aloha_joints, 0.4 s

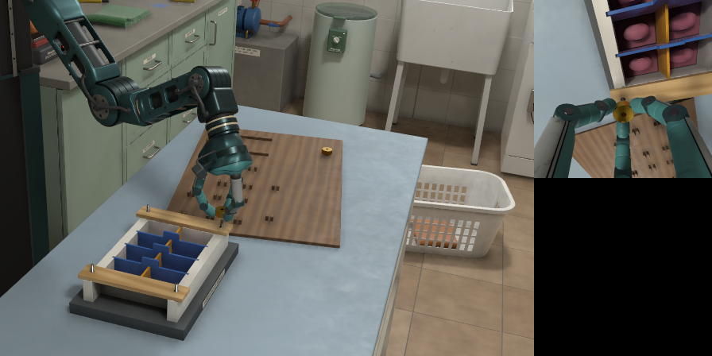R joints -2 41 79 -13 -83 -161, 638 1 110, -1 2 -100, -94 33 2, 21, tips 0 -19 152, 17 10 152, -16 9 152. Torso joints 700. Base. Camera 1449 -982 800, -53 73 -44, 79 61 8
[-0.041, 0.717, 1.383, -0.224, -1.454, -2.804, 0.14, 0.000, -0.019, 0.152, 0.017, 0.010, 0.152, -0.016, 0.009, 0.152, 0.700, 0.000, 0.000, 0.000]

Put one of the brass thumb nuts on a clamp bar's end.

[-0.036, 0.714, 1.382, -0.224, -1.444, -2.805, 0.04, 0.000, -0.012, 0.149, 0.006, 0.002, 0.147, -0.006, 0.004, 0.147, 0.700, 0.000, 0.000, 0.000]
